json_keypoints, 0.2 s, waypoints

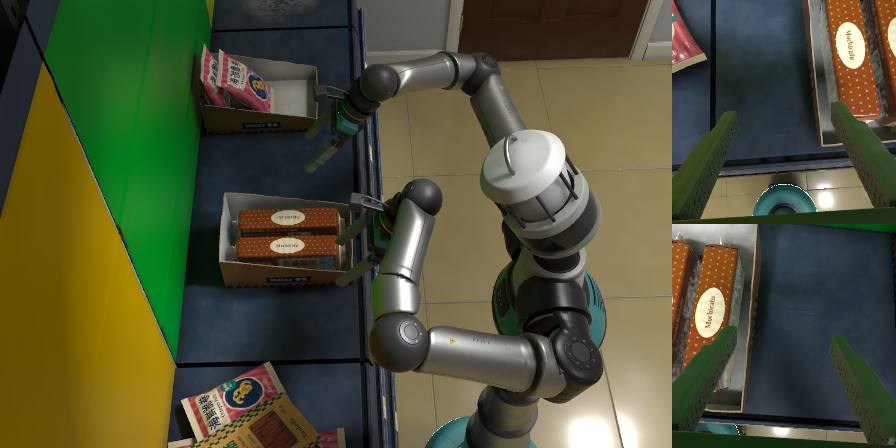R 429 -339 1374, 59 0 -81, 0 -100 0, 80. L 371 -77 1363, 60 0 -80, 0 -100 0, 80. Camera 358 757 2643, 2 -58 -81, -100 2 -3
{"right": {"points": [358.2, -339.4, 1470.7, 429.3, -289.4, 1374.1, 429.4, -389.1, 1374.1]}, "left": {"points": [298.3, -76.4, 1458.4, 370.4, -126.8, 1362.8, 370.8, -27.1, 1362.4]}}

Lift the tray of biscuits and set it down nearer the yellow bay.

{"right": {"points": [353.3, -343.2, 1474.2, 424.0, -293.2, 1377.3, 424.0, -393.1, 1377.3]}, "left": {"points": [295.1, -72.2, 1462.6, 365.5, -122.4, 1365.6, 365.9, -22.6, 1365.5]}}
